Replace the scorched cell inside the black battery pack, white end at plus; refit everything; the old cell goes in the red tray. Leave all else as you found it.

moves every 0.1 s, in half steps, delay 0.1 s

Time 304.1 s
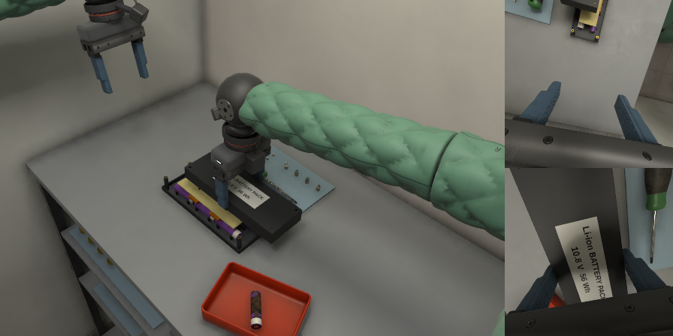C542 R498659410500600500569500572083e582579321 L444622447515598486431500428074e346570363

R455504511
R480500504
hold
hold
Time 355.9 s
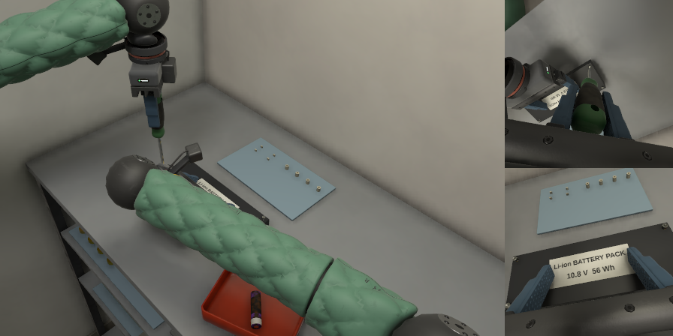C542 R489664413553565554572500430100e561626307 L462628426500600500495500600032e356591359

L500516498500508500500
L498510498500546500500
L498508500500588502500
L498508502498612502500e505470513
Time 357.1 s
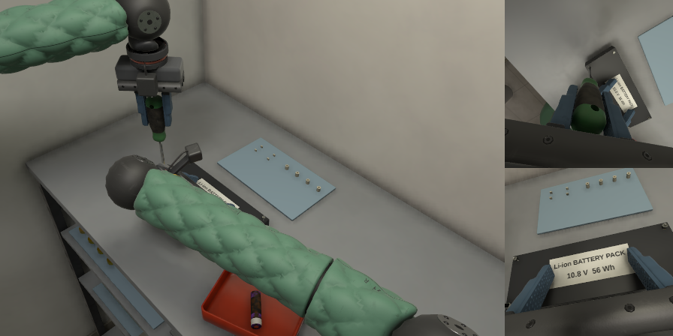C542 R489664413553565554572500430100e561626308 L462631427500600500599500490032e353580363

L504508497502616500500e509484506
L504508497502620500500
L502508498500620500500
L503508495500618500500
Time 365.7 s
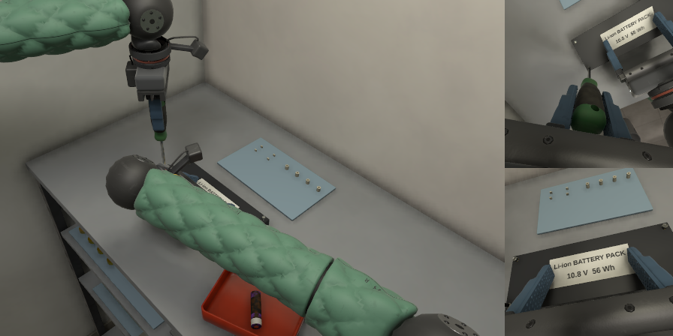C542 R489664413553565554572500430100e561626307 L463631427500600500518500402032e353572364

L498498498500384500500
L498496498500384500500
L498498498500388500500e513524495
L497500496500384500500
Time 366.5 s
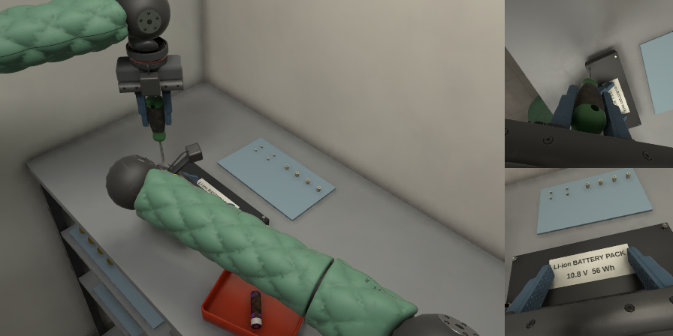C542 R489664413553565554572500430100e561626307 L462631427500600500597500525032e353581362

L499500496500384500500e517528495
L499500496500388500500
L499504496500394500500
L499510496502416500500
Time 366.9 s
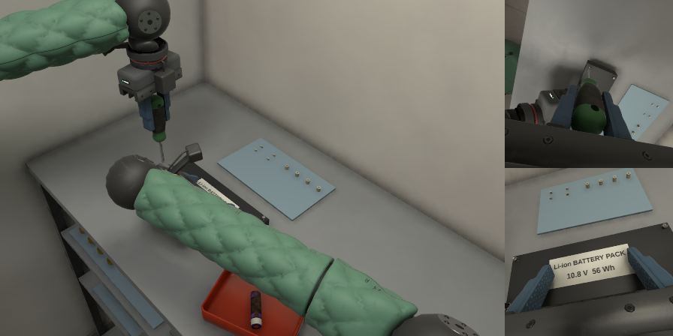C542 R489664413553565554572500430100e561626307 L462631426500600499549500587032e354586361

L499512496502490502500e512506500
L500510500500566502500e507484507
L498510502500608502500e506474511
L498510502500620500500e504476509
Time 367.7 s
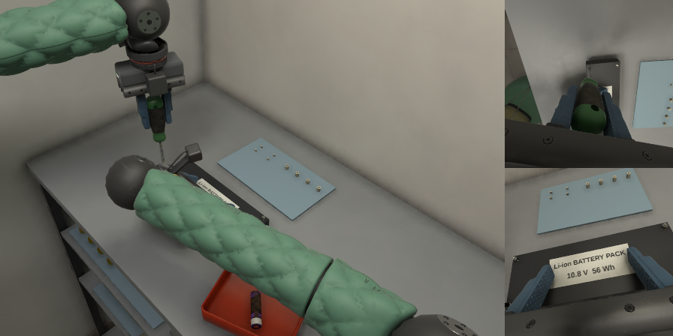C542 R489664413553565554572500430100e561626308 L462631427500600499593500536032e353581362

L502510500500620500500e509484506
L502510500502618500500e511488506
L504510497502620500500e511488506
L504510497502622500500e511488506
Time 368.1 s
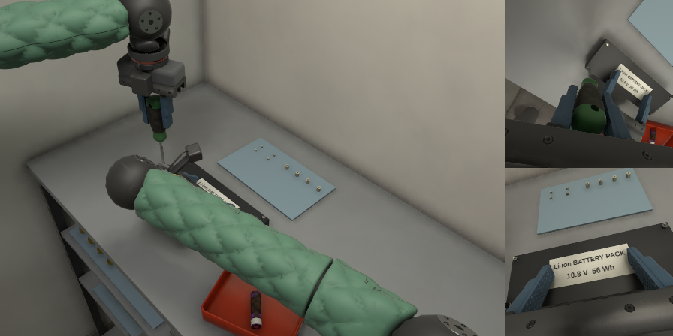C542 R489664413553565554572500430100e561626308 L462631427500600499585499447032e353576364

L504510497502622500500e511486506
L504510497502622500500e509486504
L503510495502618500500e509490504
L503510495502620500500e511494504
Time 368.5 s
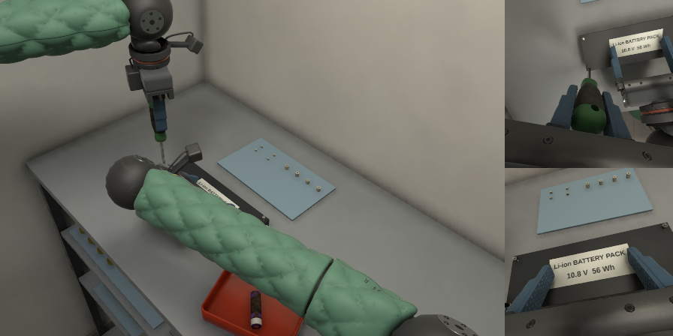C542 R489664413553565554572500430100e561626308 L463631427500600499527499404032e353572365

L501510496502622500500e507492503
L501510496500620500500e509492502
L501510494500618500500e509494502
L499510494502618500500e507492503
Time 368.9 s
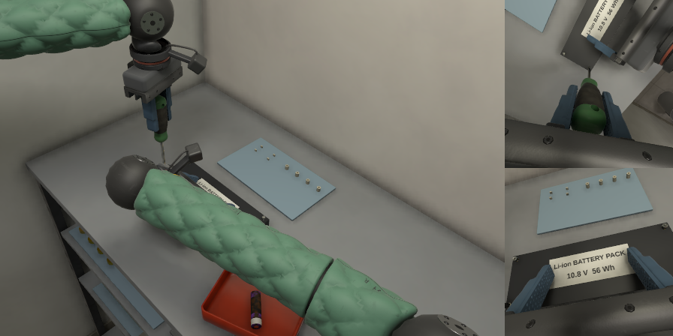C542 R489664413553565554572500430100e561626308 L463631427500600499446499416032e353569365

L499510494500618500500
L497510494500622500500
L499510494500614500500
L497510496500576500500
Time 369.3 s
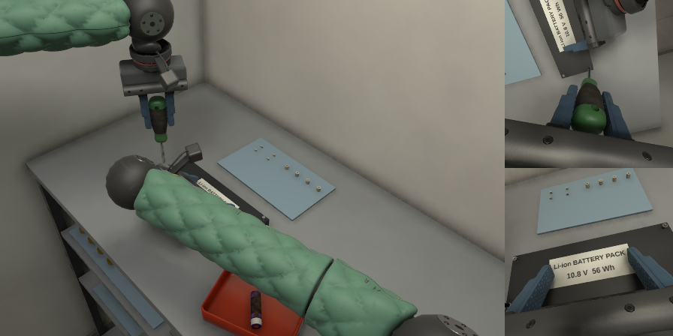C542 R489664413553565554572500430100e561626308 L463631426500600500401500483032e352566366

L499510496500534500500
hold
hold
L500500498
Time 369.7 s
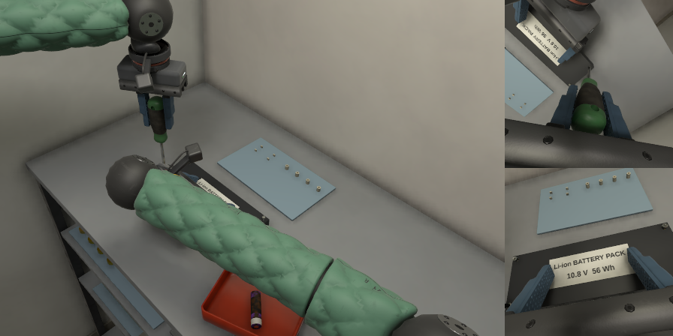C542 R489664413553565554572500430100e561626308 L463631426500600500401500517032e352565366

L500492498500494500500e513496504
L500492498500456500500e511500502
L502492498500414500500e515508501
L502496498500390500500e514518499
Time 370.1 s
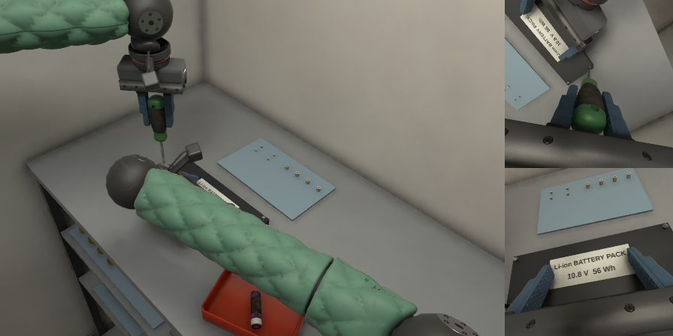C542 R489664413553565554572500430100e561626308 L463631426500600500400500497032e352564366

L502496500500386500500
L500498500500384500500
L500498500500386500500e514516499
L500498502500384500500
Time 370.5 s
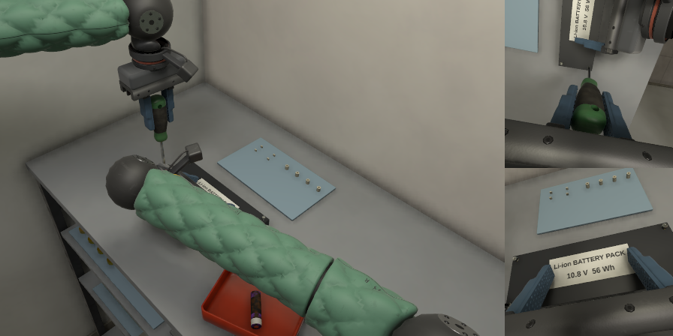C542 R489664413553565554572500430100e561626307 L463630426500600500433500426032e352568365

L500498502500384500500
L500498500500386500500
L498498498500384500500e514518499
L498498498500384500500
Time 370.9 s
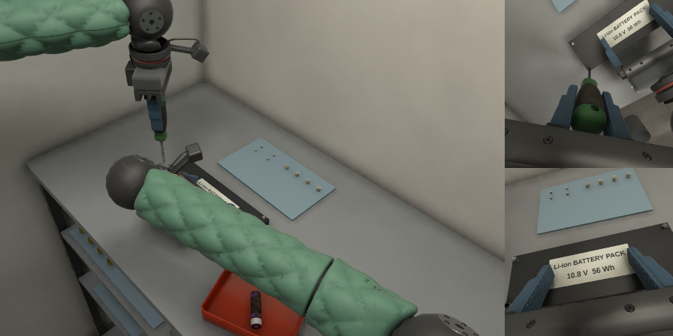C542 R489664413553565554572500430100e561626307 L463630427500600500510500400032e352571365

L498498498500388500500
L498498498500384500500
L498498498500384500500e514522497
L498498498500384500500
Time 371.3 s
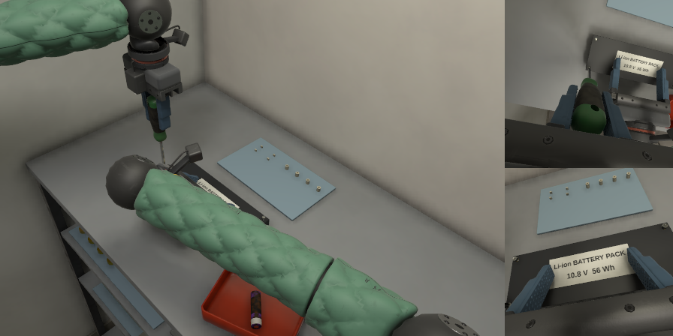C542 R489664413553565554572500430100e561626307 L462631427500600500578500438032e352574364

L498498498500386500500
L499500496500386500500e516524497
L499500496500384502500
L499498496500384502500
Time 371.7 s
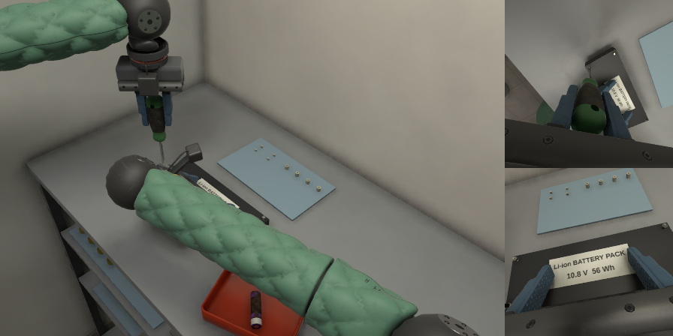C542 R489664413553565554572500430100e561626307 L462631427500600500599500515032e353578363

L497500496502388500500
L497500494502386500500e513528493
L499500496502386500500
L499506496500394500500
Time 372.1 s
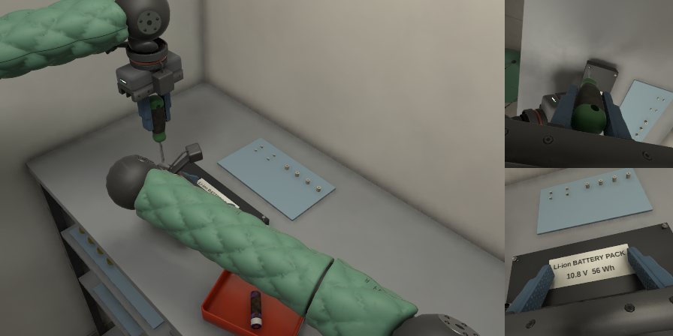C542 R489664413553565554572500430100e561626307 L462631426500600500557500582032e353584361

L499510496500416500500e517526495
L500512498500490500500e511502502
L500510500500566502500
L498510500500610502500
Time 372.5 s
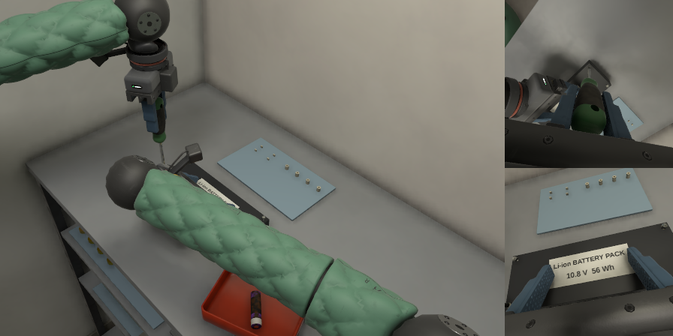C542 R489664413553565554572500430100e561626307 L462631426500600500527500596032e354587360

L498510502500620500500
L498510502500620500500e506478509
L500510502500620502500e508474509
L502510500502618502500e507480507
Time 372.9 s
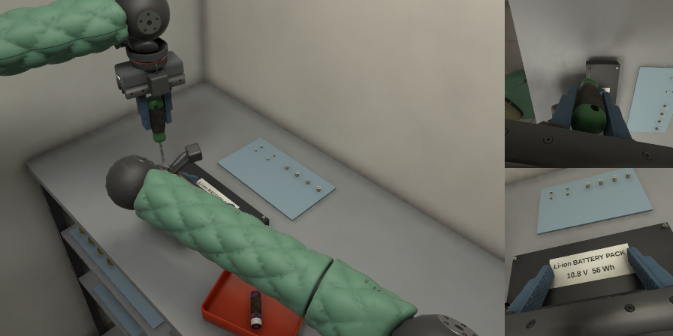C542 R489664413553565554572500430100e561626308 L462631427501600499589500546032e353582362

L502510500502622502500e509482506
L502510500502622500500e509484506
L502510500502622500500e509484506
L502510498502618500500e509486506
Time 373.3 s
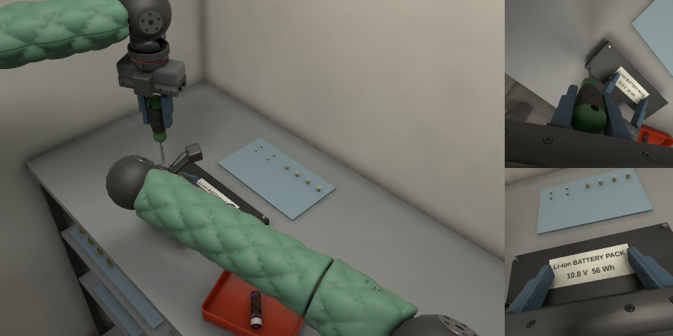C542 R489664413553565554572500430100e561626307 L462631427500600499593499464032e353577363

L504510497502618500500e511488506
L504510497502620500500e509488504
L504510497502620500500
L503510495502620500500
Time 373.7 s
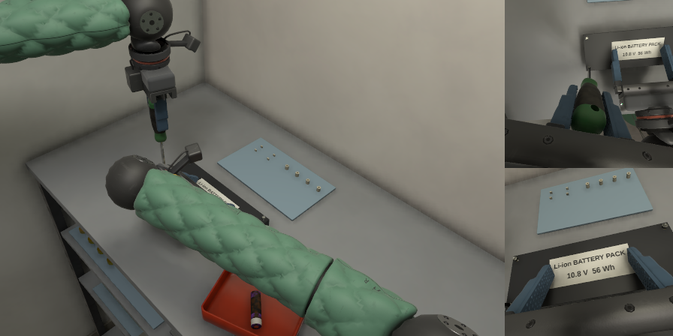C542 R489664413553565554572500430100e561626308 L463631427500600499537499407032e353572365

L503510495502620500500
L501510494502618500500e509490504
L501510494500620500500e509486504
L501510494500620500500e509492502
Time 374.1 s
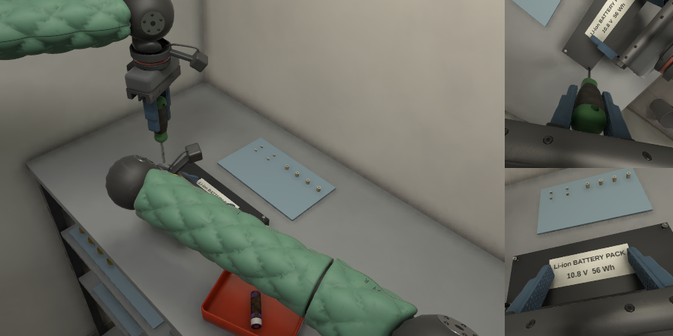C542 R489664413553565554572500430100e561626308 L463631427500600500456500410032e353569365

L499510494500618500500e509496502
L499510494500620500500e509496502
L499510494500620500500e509496502
L499510494500616500500e511500502
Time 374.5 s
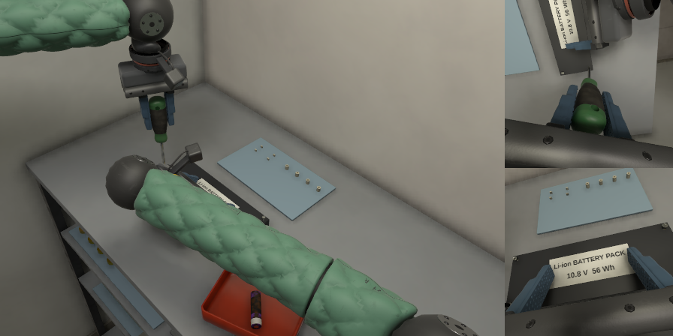C542 R489664413553565554572500430100e561626308 L463631426500600500404500472032e352566366

L497510496500578500500e511502502
L497510496500536500500
hold
hold
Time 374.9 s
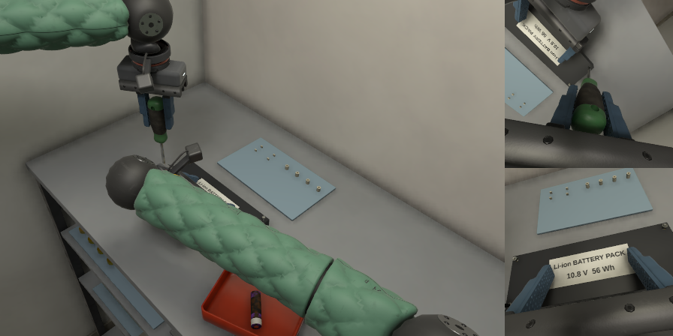C542 R489664413553565554572500430100e561626308 L463631426500600500401500516032e352564366

L500500498
L500492498500494500500
L500492498500456500500
L502492498500414500500
L502496498500390500500e516516501
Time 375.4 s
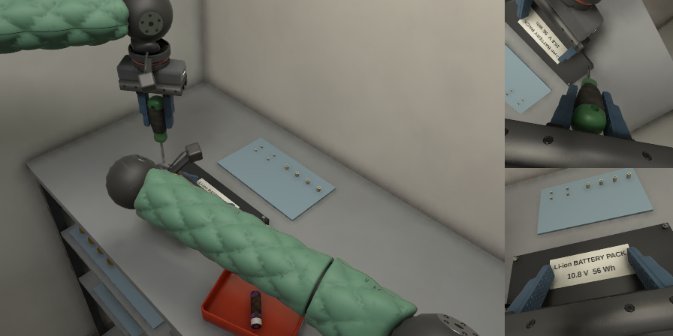C542 R489664413553565554572500430100e561626308 L463631426500600500400500504032e352564366

L502496500500384500500
L502498500500382500500
L502500500500384500500e516520499
L500500500500384500500
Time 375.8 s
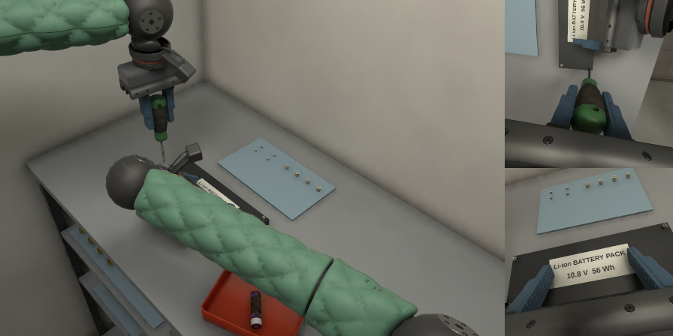C542 R489664413553565554572500430100e561626307 L463630426500600500428500431032e352567365

L500496502500382500500
L498500500500384500500e516520499
L498500500500384500500
L498498500500382500500
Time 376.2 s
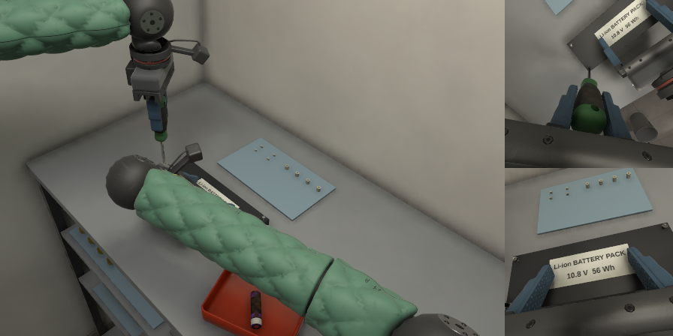C542 R489664413553565554572500430100e561626307 L463631427500600500502500400032e353570365

L498498498500380500500e514524497
L498500498502380500500
L498500498502384500500
L498506498500394500500e514524497
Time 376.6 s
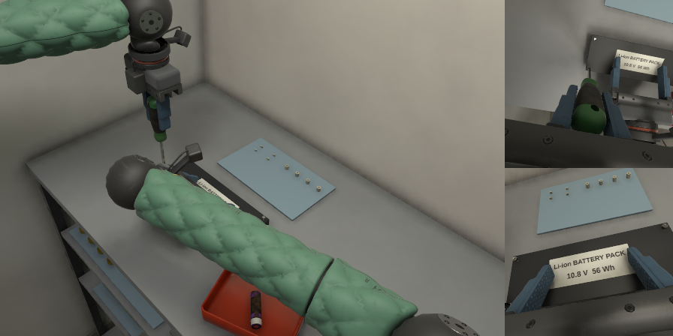C542 R489664413553565554572500430100e561626307 L463631427500600500576500435032e352574364

L498510498500416500500
L500512498502488500500
L502510498502566500500
L502510500500610500500e513486506
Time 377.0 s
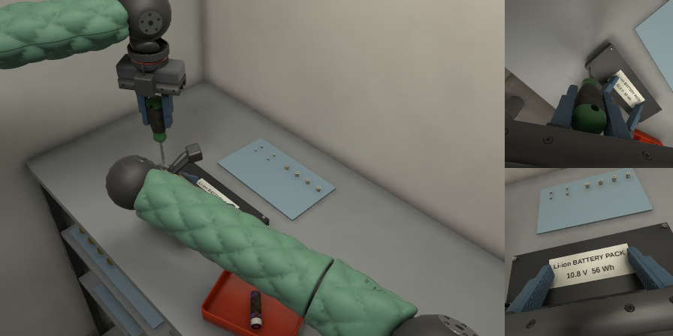C542 R489664413553565554572500430100e561626307 L462631427500600500596500473032e353576364

L504508499500618500500e514480508
L504508497502620500500
L503508495502618500500
L503508495502620500500
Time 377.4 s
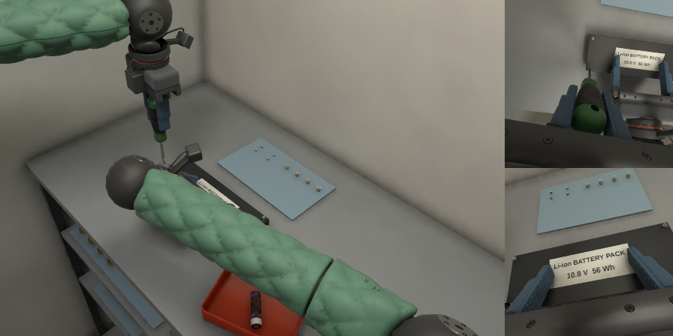C542 R489664413553565554572500430100e561626308 L463631427500600499555499417032e353572365

L503508495502620500500e513490506
L501508496502620500500e509488504
L501508496500620500500e511490504
L501508494500622500500e513496504
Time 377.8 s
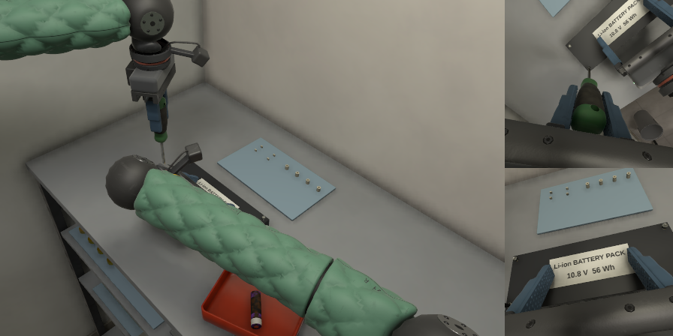C542 R489664413553565554572500430100e561626308 L463631427500600500476500403032e353569365

L501508494502618500500e511494504
L499508494500620500500e509494502
L499508494500620500500e509496502
L497508496500618500500e506498501
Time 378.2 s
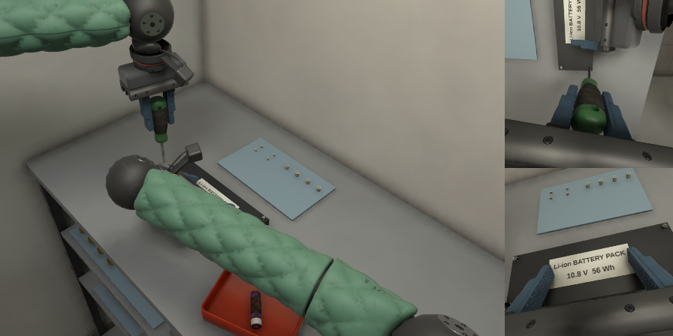C542 R489664413553565554572500430100e561626308 L463631426500600500412500453032e352566366

L497508496500620500500e509496502
L497508496500618500500e509494502
L497508496500614500500
L497508496500576500500
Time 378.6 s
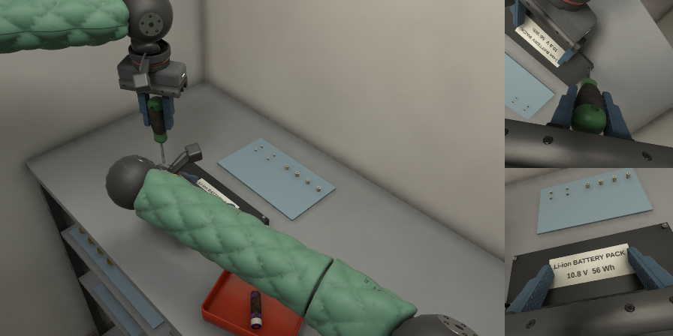C542 R489664413553565554572500430100e561626308 L463631426500600500405500532032e352563366

L497508496500534500500
hold
hold
L499500496
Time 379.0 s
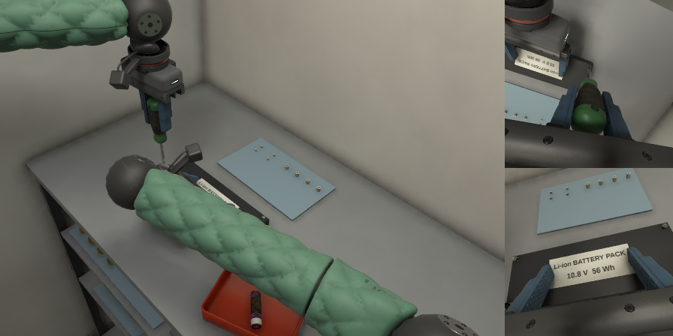C542 R489664413553565554572500430100e561626308 L463631426500600500420500561032e352562366

L499494496500496500500
L502492498500458500500
L502494498500414500500e515510501
L504498497500392500500
L504498497500388500500
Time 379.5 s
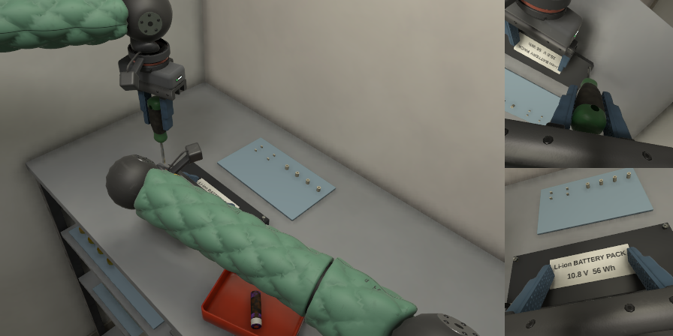C542 R489664413553565554572500430100e561626308 L463631426500600500406500535032e351563366

L502500498500386500500e516516501
L502500500500384500500
L502502502500390500500
L502508500500398500500
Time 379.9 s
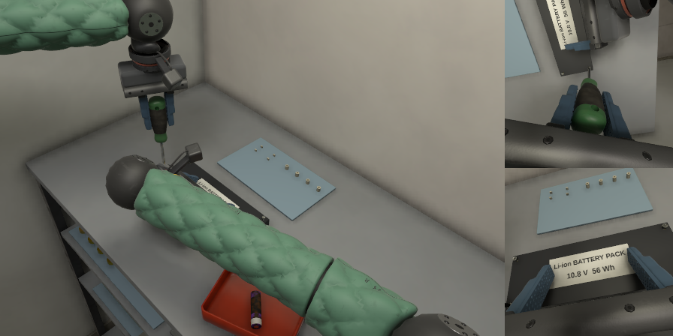C542 R489664413553565554572500430100e561626307 L463631426500600500415500447032e352566366

L500512500
L500512498500520498500e513506502
L499510496500580500500
L499510496500606500500
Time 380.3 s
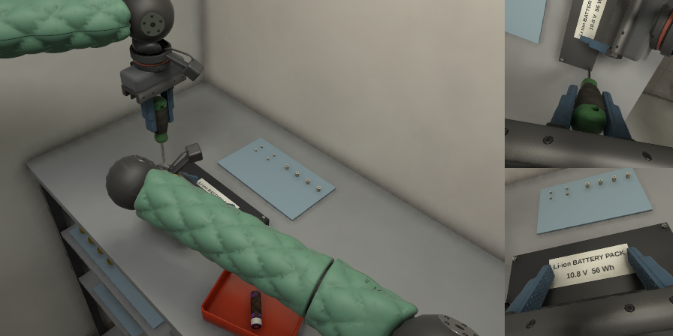C542 R489664413553565554572500430100e561626307 L463631426500600500433500426032e352567366

L499510496500590500500
L500510498500552500500
L500510498500520500500
hold
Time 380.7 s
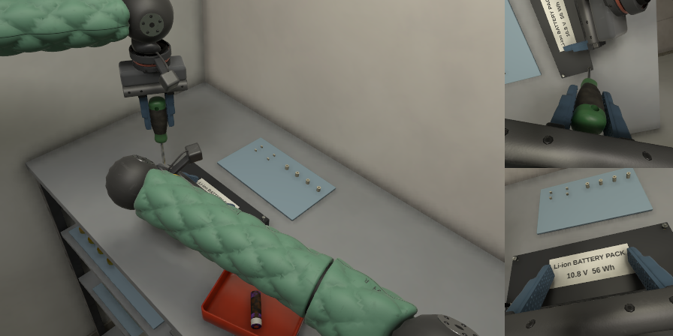C542 R489664413553565554572500430100e561626308 L463631426500600500404500473032e352565366

hold
L499490496500494500500
L502474498500480500500e509490502
L502472500500444500500e513494504
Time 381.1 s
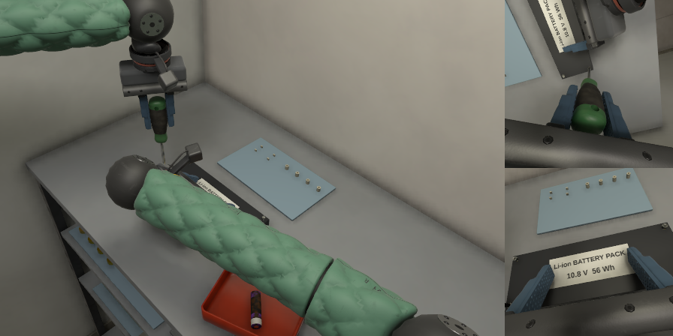C542 R489664413553565554572500430100e561626308 L463631426500600500404500473032e352565366

L504482501500408500500e519508503
L504494501500390500500e523520502
L507494507500384500500
L508498509500384500500e525516501
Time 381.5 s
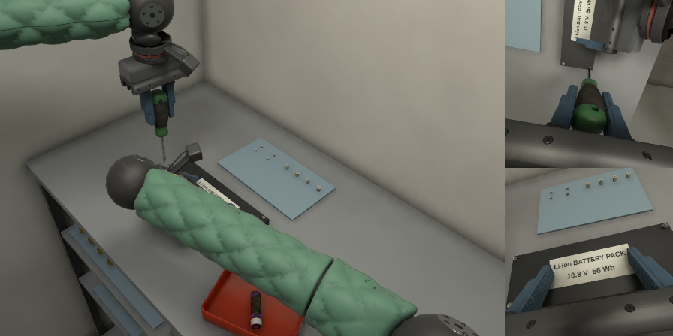C542 R489664413553565554572500430100e561626307 L464628427500600500433500426032e353565366

L510498510500384500500e529516503
L510496512502386500500e529514503
L510498512500384500500e533520502
L511496514500384500500e535520501
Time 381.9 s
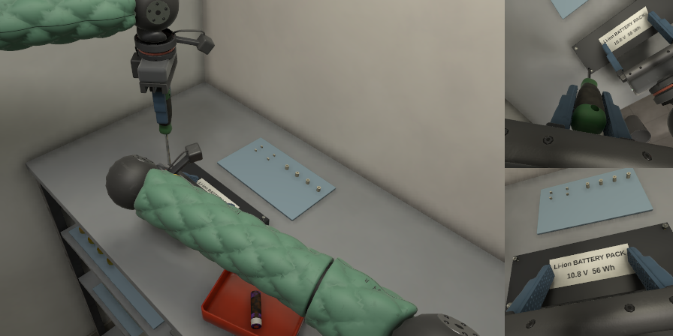C542 R489664413553565554572500430100e561626307 L466628429500600500508500400032e355567366

L513496514500382500500e539520503
L515498513500382500500e539518503
L513498514500384500500e537520501
L512496512500386500500e537518501
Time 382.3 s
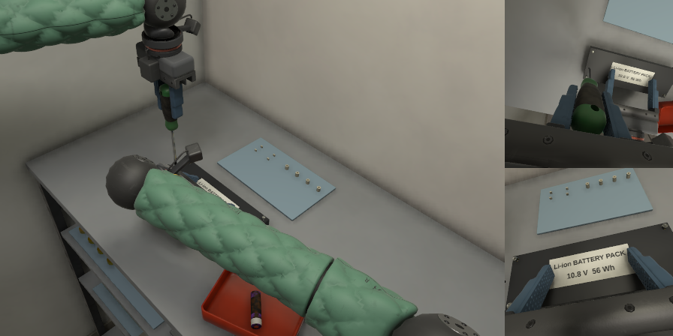C542 R489664413553565554572500430100e561626307 L468628433500600500579500439032e360570366

L512496512500386500500
L512496510502384500500
L510498510502384500500e537518501
L512498508500384500500
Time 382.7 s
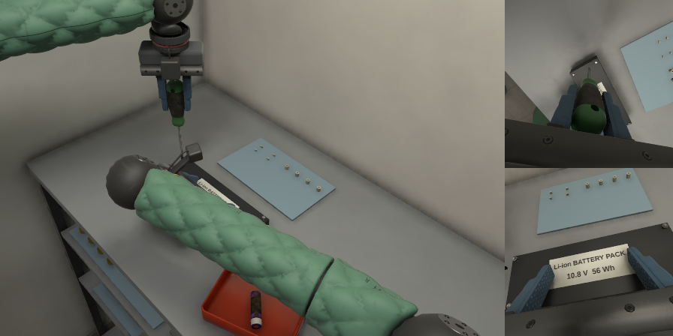C542 R489664413553565554572500430100e561626307 L471628436500600500599500516032e364574366

L511496506500384500500
L509498504500384500500e534522498
L507496503500386500500e530520496
L504496501500386500500
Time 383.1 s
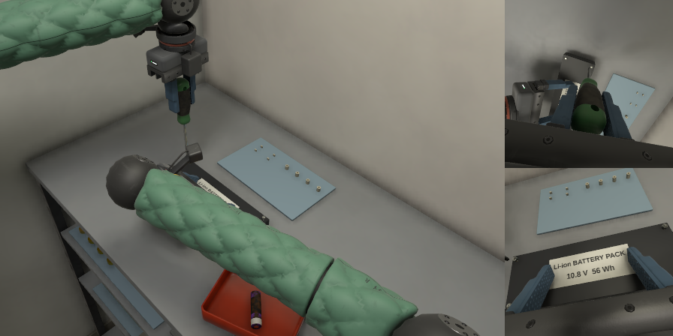C542 R489664413553565554572500430100e561626307 L473628438500600500555500584032e368577366

L504498499500392500500e526520495
L502498498502432500500
L500498498502472502500
hold
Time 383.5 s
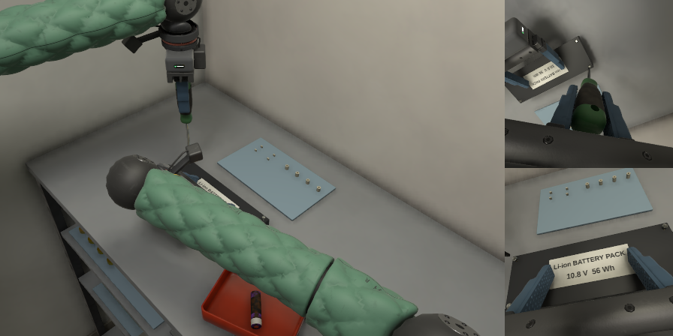C542 R489664413553565554572500430100e561626307 L474628438500600500488500599032e370580365

L500496498500500500500
hold
hold
L499508496
